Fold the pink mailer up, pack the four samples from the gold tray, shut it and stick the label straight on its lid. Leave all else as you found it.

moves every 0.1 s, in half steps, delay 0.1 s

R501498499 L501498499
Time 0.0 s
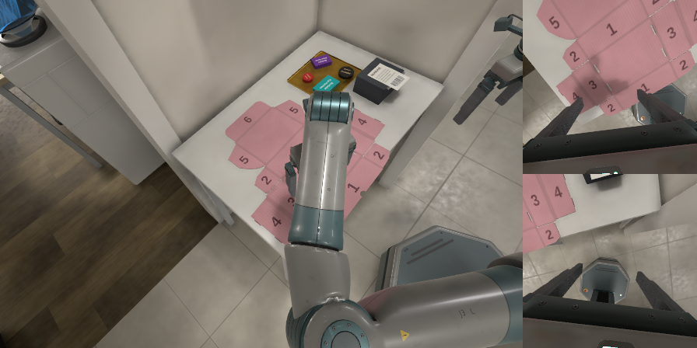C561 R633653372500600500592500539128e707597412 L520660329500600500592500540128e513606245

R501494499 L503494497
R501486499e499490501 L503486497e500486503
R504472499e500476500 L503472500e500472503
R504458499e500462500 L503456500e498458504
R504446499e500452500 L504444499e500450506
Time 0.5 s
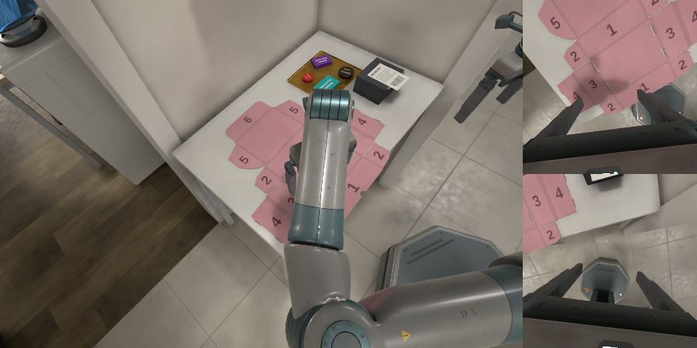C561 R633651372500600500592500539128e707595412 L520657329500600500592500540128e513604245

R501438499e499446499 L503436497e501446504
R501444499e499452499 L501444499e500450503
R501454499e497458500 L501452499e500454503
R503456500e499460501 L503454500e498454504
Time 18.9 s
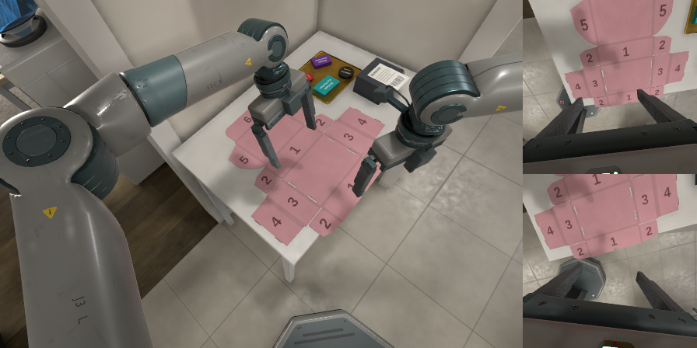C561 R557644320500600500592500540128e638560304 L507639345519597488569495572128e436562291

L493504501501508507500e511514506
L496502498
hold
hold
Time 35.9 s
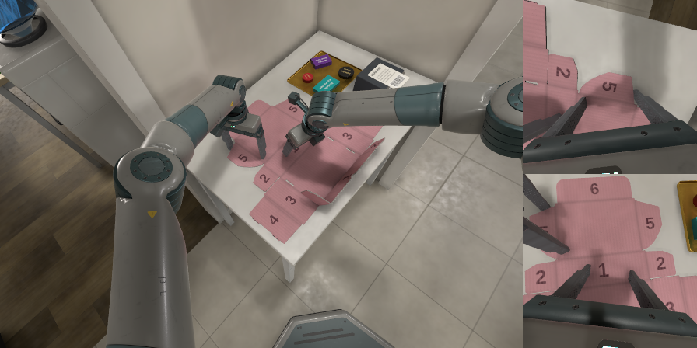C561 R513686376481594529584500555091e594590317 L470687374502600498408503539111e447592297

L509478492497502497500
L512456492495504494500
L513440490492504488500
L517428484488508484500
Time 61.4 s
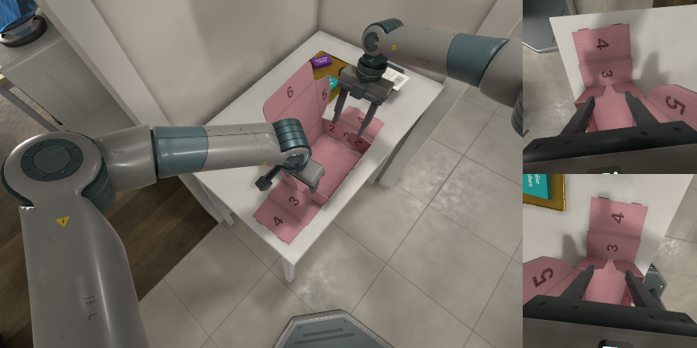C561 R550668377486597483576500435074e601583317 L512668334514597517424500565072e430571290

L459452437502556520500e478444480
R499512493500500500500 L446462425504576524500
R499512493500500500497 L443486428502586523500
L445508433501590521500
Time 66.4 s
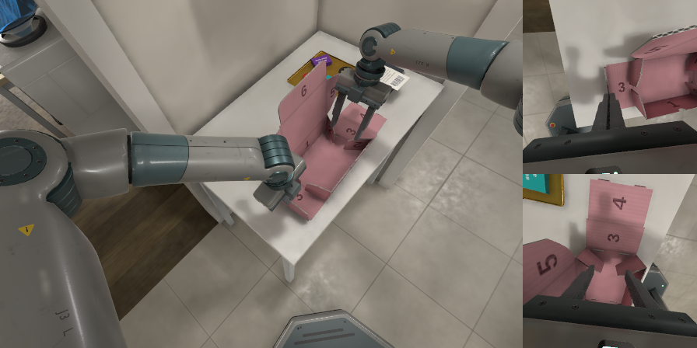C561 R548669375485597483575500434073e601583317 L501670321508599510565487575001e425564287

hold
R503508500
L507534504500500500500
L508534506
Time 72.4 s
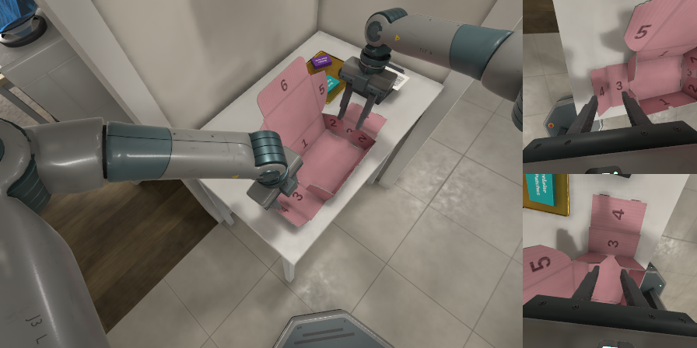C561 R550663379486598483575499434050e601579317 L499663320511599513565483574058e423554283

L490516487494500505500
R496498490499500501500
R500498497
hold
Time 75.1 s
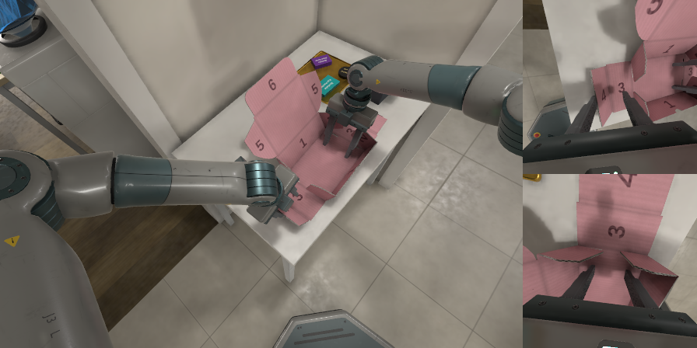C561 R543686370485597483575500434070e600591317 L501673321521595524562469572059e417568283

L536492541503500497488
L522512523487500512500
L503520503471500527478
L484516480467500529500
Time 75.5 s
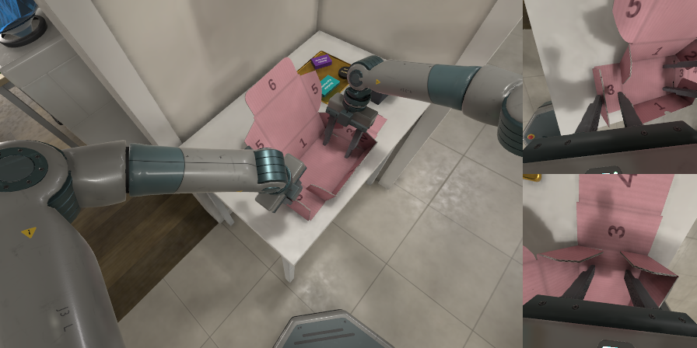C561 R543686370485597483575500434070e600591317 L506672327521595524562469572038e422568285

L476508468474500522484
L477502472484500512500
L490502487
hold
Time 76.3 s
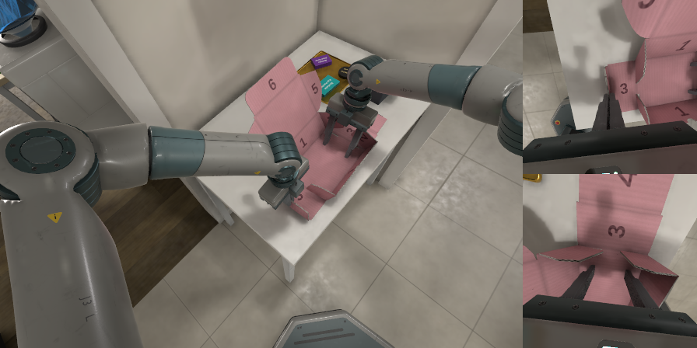C561 R543686370485597483575500434071e600591317 L502674322506600506565492575002e430565290

L504478504499500501500
L511456512497500503500
L525430529493500507500
L540420548490500510500e569464520
L559426568488500514500
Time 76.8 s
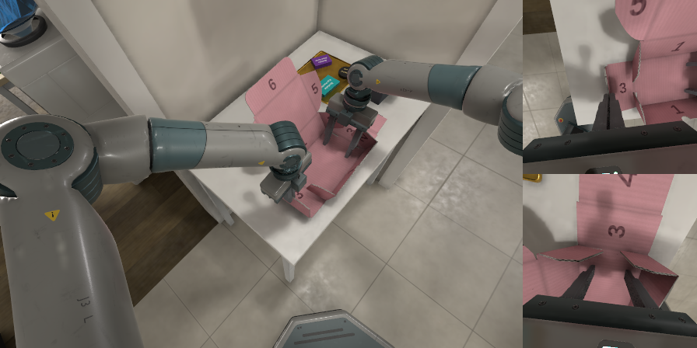C561 R543686370485598483575500434071e600591317 L503668324503600502566496575002e433562290

L568442578488500514500
L560466567493500510500
L537488542497500506500
L503508503501500501500
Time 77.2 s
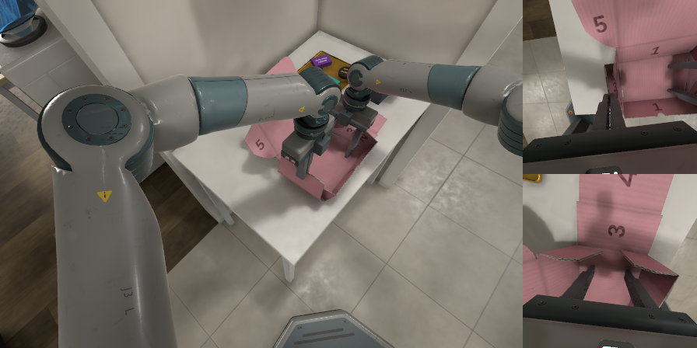C561 R543686370486598484575500434070e600591317 L513656335493599491565511575003e452559296

L475524471501500501500
L460540455500500503500
L460546455497500503512
L474532469
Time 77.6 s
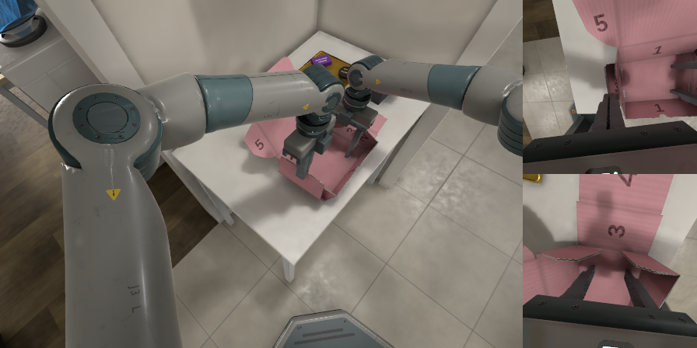C561 R543686370486598484575500434070e600591317 L510658332491599489565514575002e451560296

L485504481503500497505
L488462487514500489500e448462474
R500514494 L482438481525500480492e416444455
R502498496 L468450466532498473500
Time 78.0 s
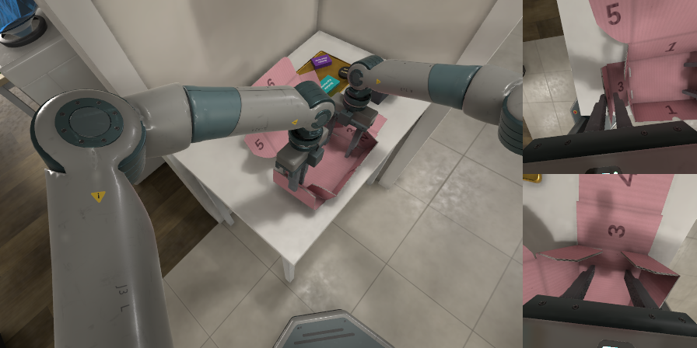C561 R543686370485597483575500434070e600590317 L507660328492599491565512575018e445559294

R501476499500500500512 L456482451535500470491
R506432503 L451510442535500470500
R508388509500500500533 L454524442535500467500
R525374523 L467542454536500466500
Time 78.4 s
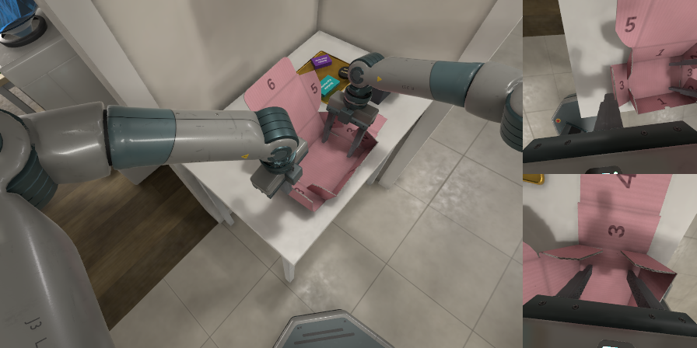C561 R544682371485597483575500434082e601588317 L500655321510599513565484575000e423552282

R540390539500500500519 L481560468536500466500e387614441
R549430552 L493564484533502471500e411630452
R548466554 L499554493528500477500e433616458
R533490535 L501532499517500486500
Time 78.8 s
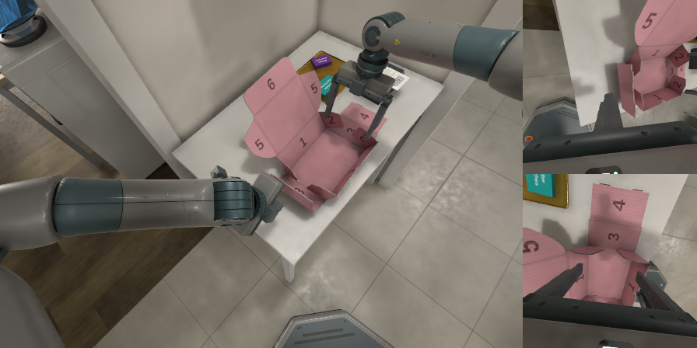C561 R549663377485597483575500434127e602579316 L495664314529590534559456568000e402568270

R518496513
hold
hold
hold
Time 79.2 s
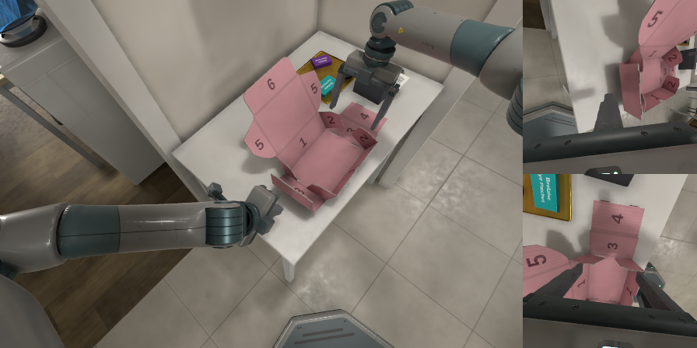C561 R553661382485597483575500434127e599581317 L495668315535585540556447564000e397577267

R493518501501500501490
R487534504503500503500
R490542501
R497532500
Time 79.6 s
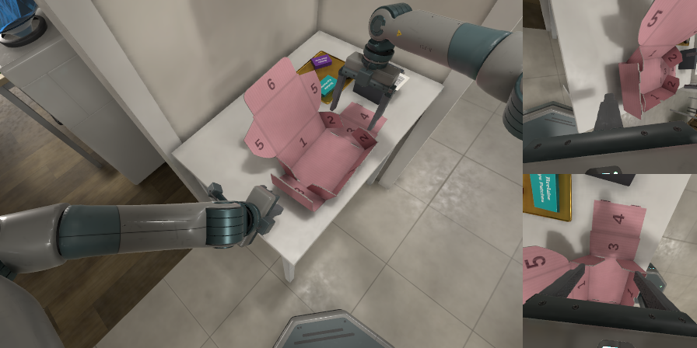C561 R552664383485597483575501434117e598583317 L495668315534585540556447564000e397577267

R500518497
R503514494
R503514492
R505516490500500500485 L501502501
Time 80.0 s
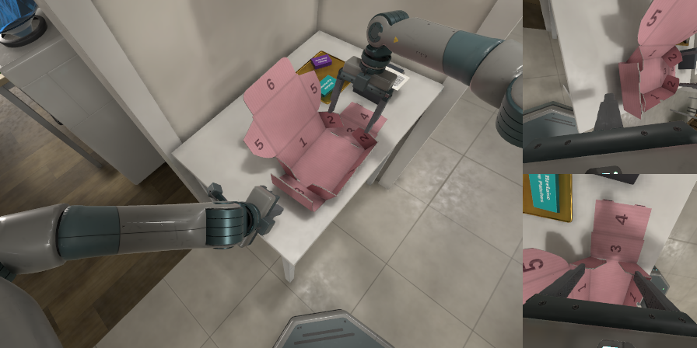C561 R552667383483597485575502434116e597585317 L495668314534585540556447564000e397577267

R506518486499500499500 L505510506503500497500
R509518486499500499485 L511518509504500496500
R506518486497500497500 L516530517507500493500
R506518489496500496487 L522536523510500490500
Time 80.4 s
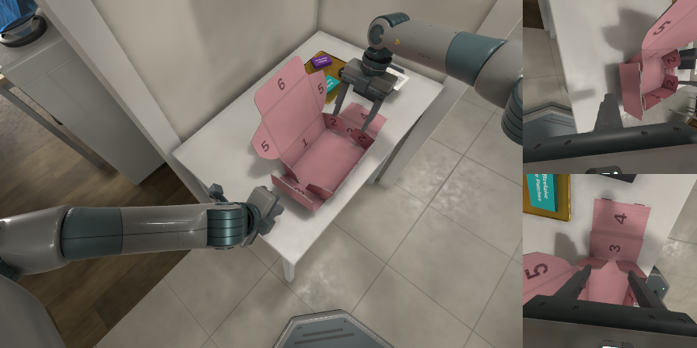C561 R552668382483597485575503434085e599585317 L496670315535584541555446563000e397580267

L521536522510500490500
R503512492 L516530517509500492500
L510516510
hold
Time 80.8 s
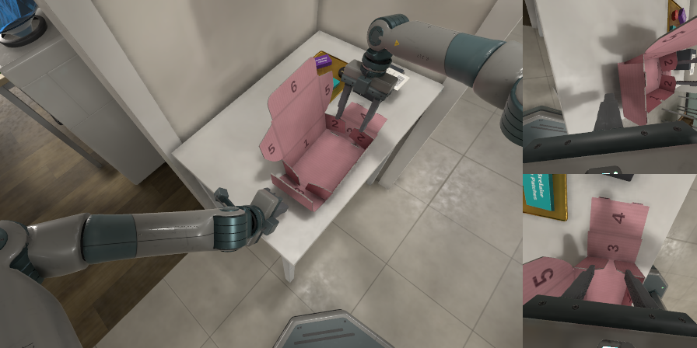C561 R553668382484597484575501434071e599585317 L499676319540580546552439560000e397589267

hold
hold
R500514492
R498516489 L506498503
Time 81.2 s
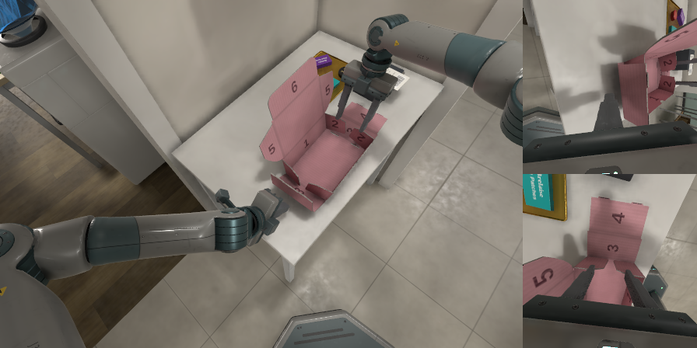C561 R553668382485597483575501434071e599585317 L500677320541579546551438560000e397591267

R496518487 L518492519503500500500
R496520487 L533484538504500499510e530490532
L541470547506500495509
L541462547510500490528
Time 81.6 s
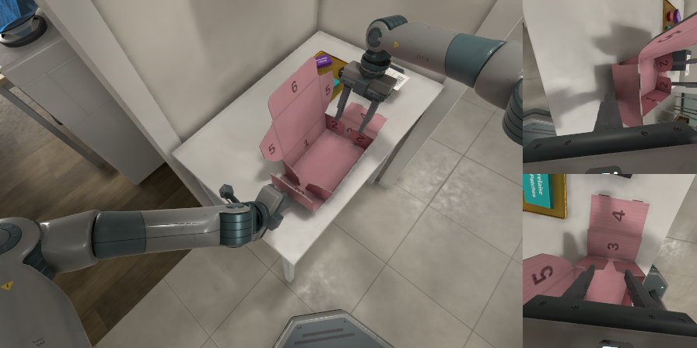C561 R552668380485597484575501434071e599585317 L503676324541578548551437559000e400591269

L537470542513500488500
R500522494499498499490 L534486539516500488540
R502524493 L534494539513500490500
R502522493499498499491 L534496536507500493504
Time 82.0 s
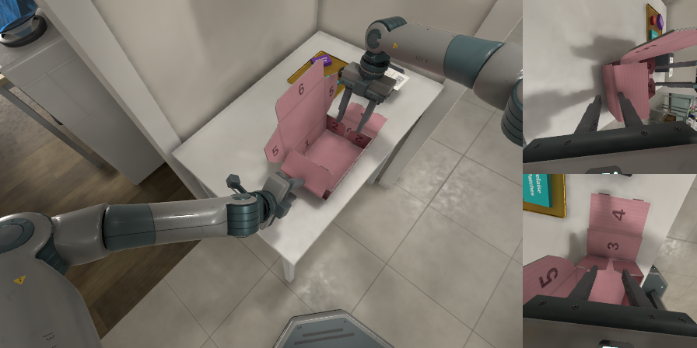C561 R552669380485597483575500434059e599585317 L509671331546571553546429553040e402593272

L537500539499500501500
R502516496 L537500539490500510504e565452557
R502516496500500497500 L536502538480500519500e588414573
L533498535472500523500
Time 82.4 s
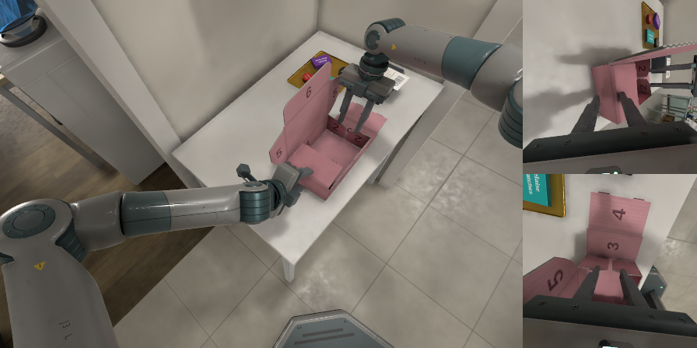C561 R552670380485597483576500435048e598586317 L516671338545572552548431554048e408593277

L521500522478500518500
L510498510
hold
R502516496499500499500
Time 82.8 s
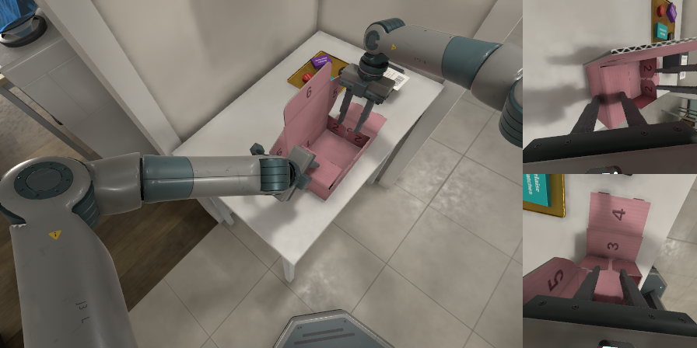C561 R552670380486597483576500435048e598586317 L519670342538582543553442562048e421578286

hold
hold
hold
L501504504484500515500e545466521
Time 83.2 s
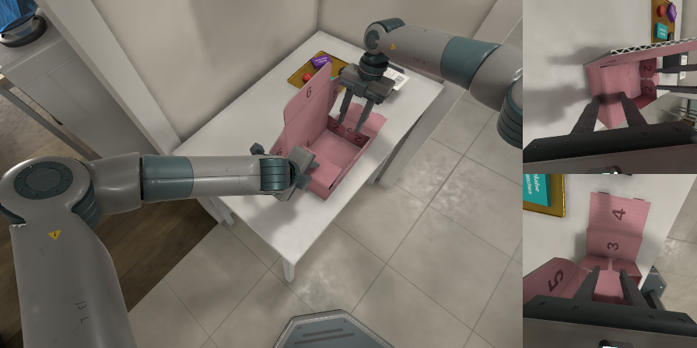C561 R552670380485597482576500435048e598586317 L519670342538582543554442562048e421578287

L504510507469500529500e578452536
L507514507459500538500e608456547
L506520503455500540496
L501526499456500538500
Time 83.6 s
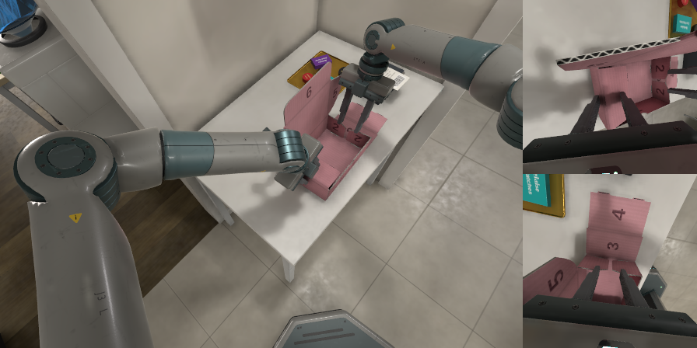C561 R552670380485597483576500435048e598586317 L519672343523593527562464570049e432572291

L499532496461500534500
L494542500467500529504
L490542504472500526507
L487534507477500522500
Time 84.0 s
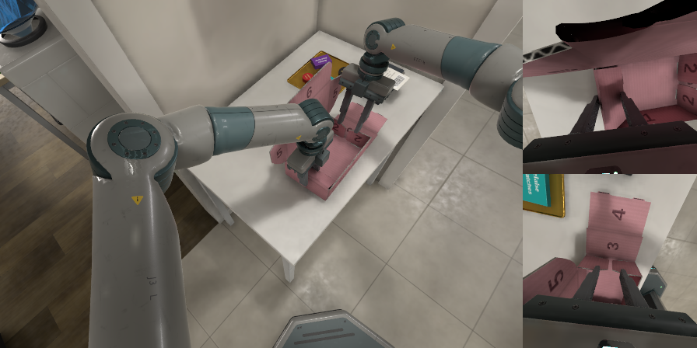C561 R552670380485597482576500435048e598586317 L519678343503600503566495575052e450573298

L487522504481500518500
L487514498
L489510494497500503490
L487510493504500496490
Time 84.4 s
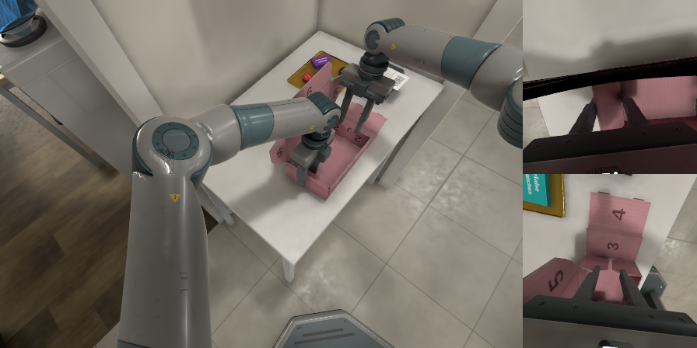C561 R552670380485597482576500435048e598586317 L517682343494600493566510575051e460579300

L488512490510500493490
L488510490512500492479
L492508491510500490467
L493504493507500493500
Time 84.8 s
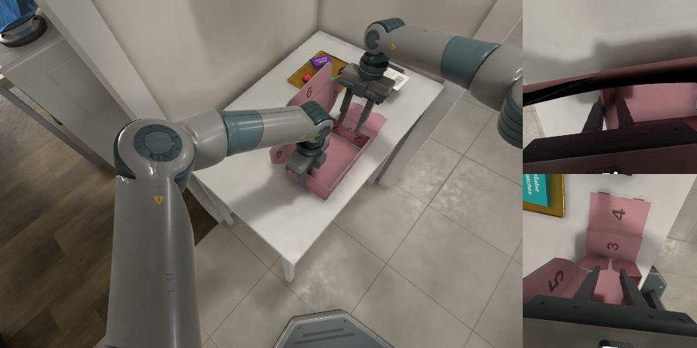C561 R552670380485597482576500435048e598586317 L515683342498600499566502575018e455578299

hold
hold
hold
hold
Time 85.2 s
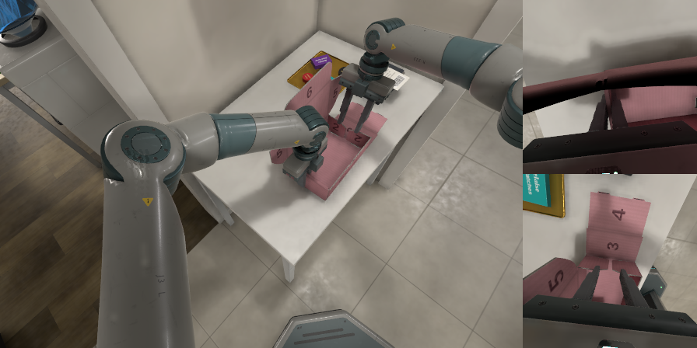C561 R552670380485597482576500435048e598586317 L514684341500600500566500575009e451577298

hold
hold
hold
hold
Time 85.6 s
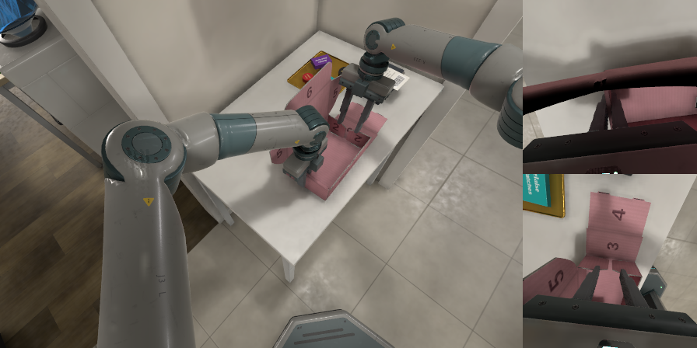C561 R552670380485597482576500435048e598586317 L514684341500600500566500575008e451578298

R503500494 L500502500501500499507
R502484493501500499497
R509466483507496499500e541458497
R514452471514490500497e575438492
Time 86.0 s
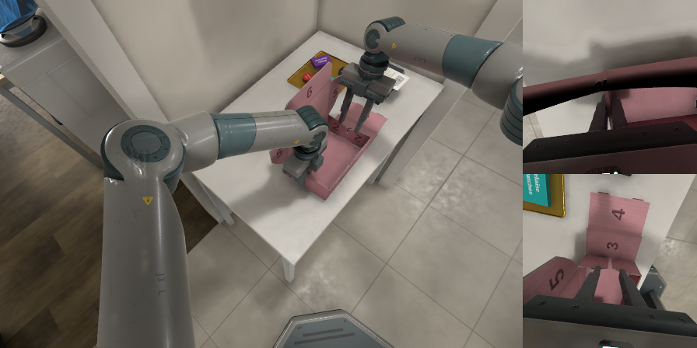C561 R552669380486597483576499435045e599585317 L514684341500600500566500575009e451577298

R518442464520488503500e592424484
R514446451523482504497e591432480
R508454435525474501500e586434474
R500462418527464499497e577436471
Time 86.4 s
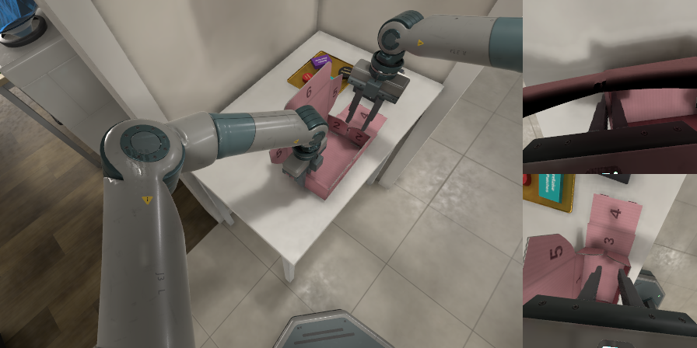C561 R555660373486599494581508442039e615572314 L514684341500600500566500575009e451577298

R494468404530456497500
R491468394533452497497
R488472388534454495500
R484478389534464498497
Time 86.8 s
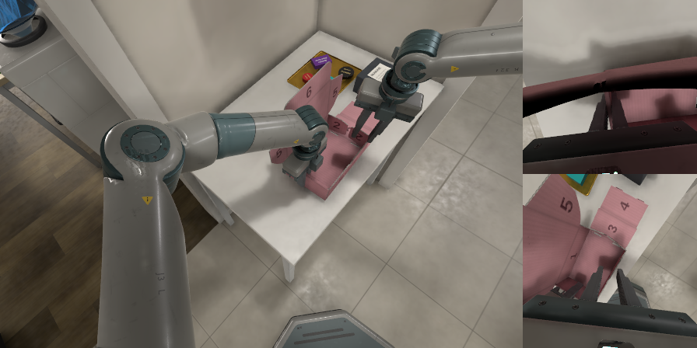C561 R554654357487599511594516468033e629559308 L514684341500600500566500575009e451577298

R472496397532490514500e547494477
R458512405527516532497e567562486
R447526415523536550500e582622491
R443530425517544561497
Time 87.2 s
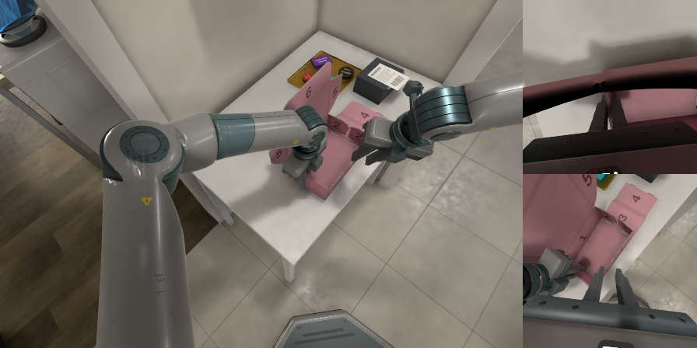C561 R549654339477593530592530476027e639556303 L514684341500600501566499575009e451577298

R432530440508540572500
R422532452501530576497e556660475 Le503504500
R419532475496520569500
R425530499495516556497
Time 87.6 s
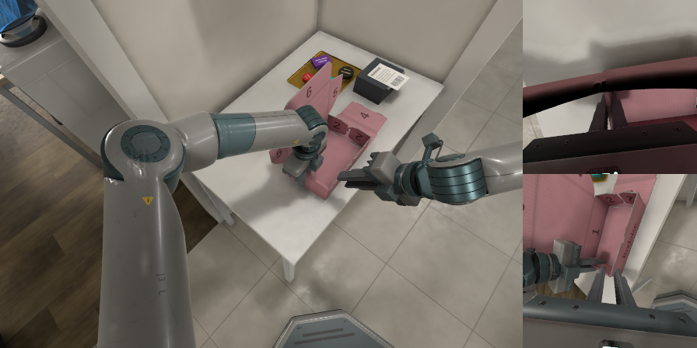C561 R538659329453578542568562461021e651583301 L514684341500600500566500575009e451577298

R444530514495512538500
R468532513497508520497
R487524507
R496514501500500503497
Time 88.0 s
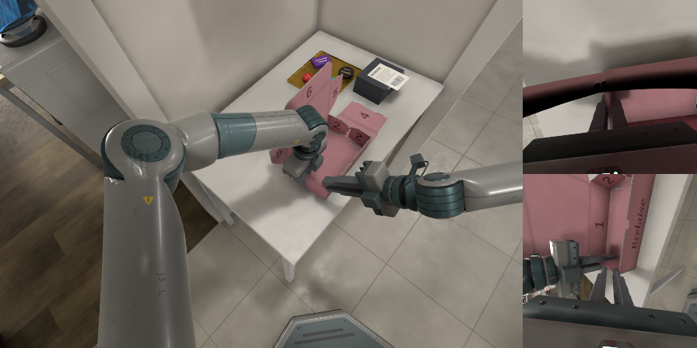C561 R528665330437564544545576453014e653603298 L514684341500600500566500575009e451577298

R497512500500500500500 L501502499
R497508503499500499497
hold
R496504504500500497497
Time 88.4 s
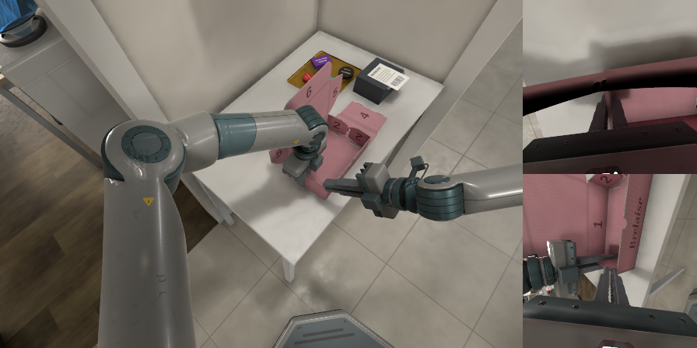C561 R528666329437563544544577453005e653605297 L514684341500600500566500575009e451577298

R494504503501500499500
hold
hold
R494498503
R499492499
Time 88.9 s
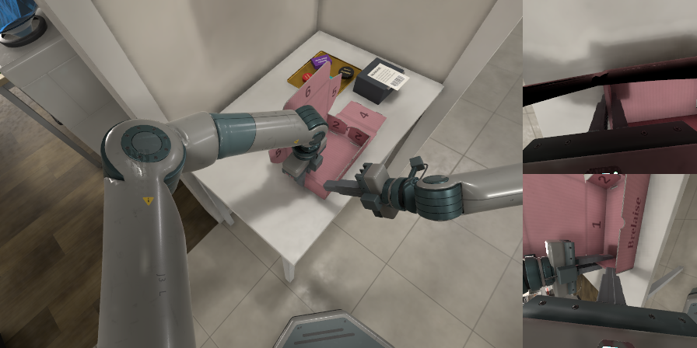C561 R528667329437564544545576453000e653605297 L514684342500600501566499575009e451577298

R503486494
R500478497
R499478501
R491486508
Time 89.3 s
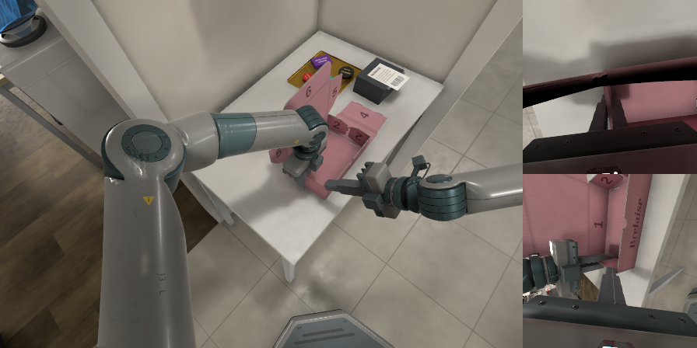C561 R528664329437564544545576453000e654604297 L514684342500600501566500575009e451577298

R487496510
R488500508
hold
hold
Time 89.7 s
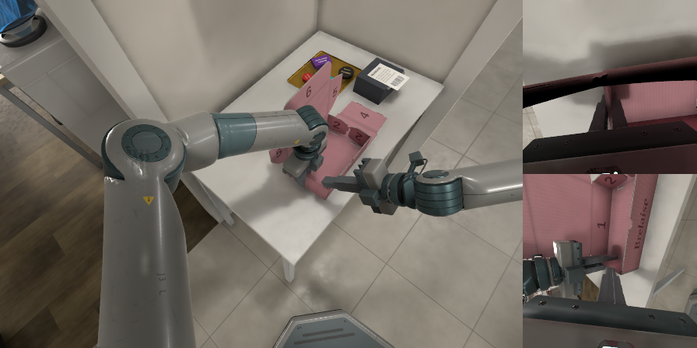C561 R527663331437564544545576453000e652603298 L514684342500600501566500575009e451577298

hold
R500504497
R499512499
R499516499
R499516499
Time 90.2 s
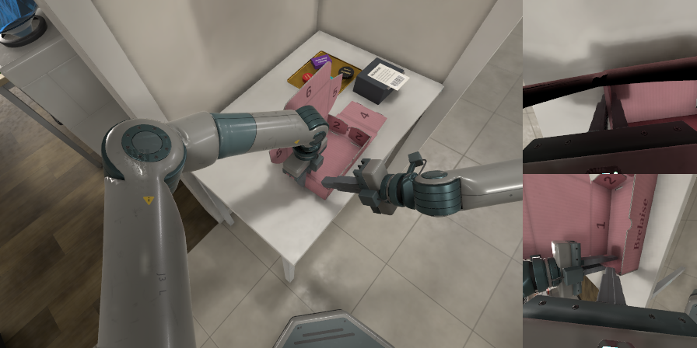C561 R527665331437564545545576454000e652603298 L514684342500600501566500575009e451577298

R499510499
R499506499
hold
hold
R497514500e493502504
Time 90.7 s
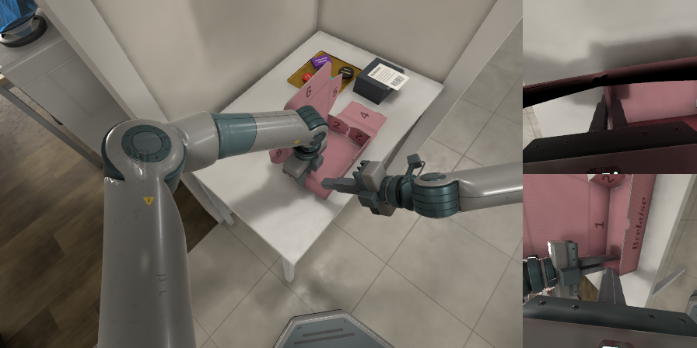C561 R527666331437563545544577454000e652605298 L514684341500600501566499575009e451577298

R497522500e491510503
R496530501e491514503
R494538503e489520502
Re487516504
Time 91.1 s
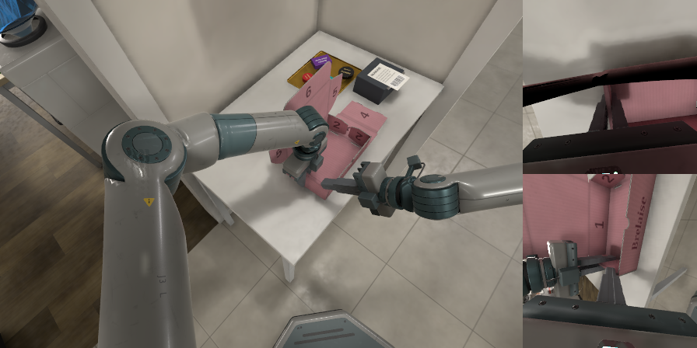C561 R527667331436562545544578455000e652606298 L514684341500600501566499575009e451577298

L502500496499500499507
R496534504496502496500
L503500497499500499510
L501500499500500500507
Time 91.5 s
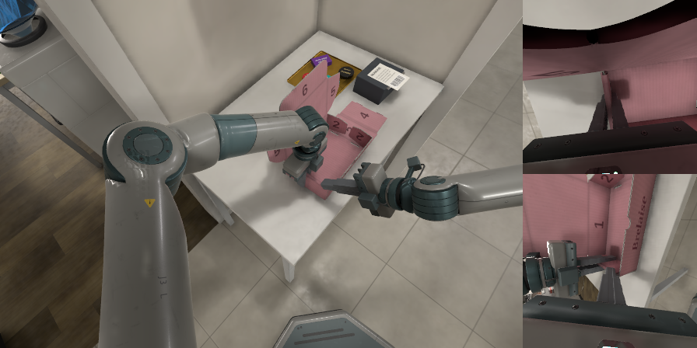C561 R527667331436562546543578455000e652607297 L514684341500600501566499575010e451578298

L499498501
R494534503
R494538503
hold
